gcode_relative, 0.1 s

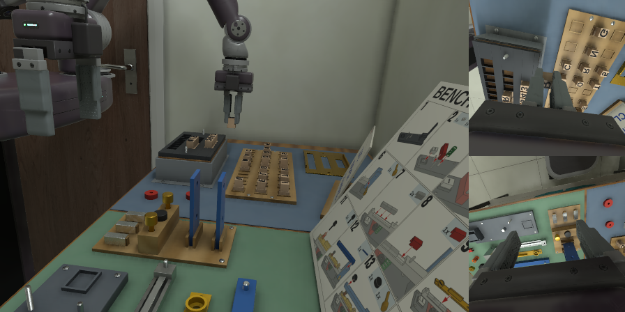R 280 -225 199, 0 0 -100, -1 100 0, 94. L 425 253 118, -1 -2 -100, 100 1 -1, 16. Base. Camera 551 -617 292, -12 95 -30, 99 15 5

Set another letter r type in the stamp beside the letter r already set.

T2 G91 G1 X-17.2 Y-14.8 Z0.9 A-0.6 B0.6 C0.0 S0.0
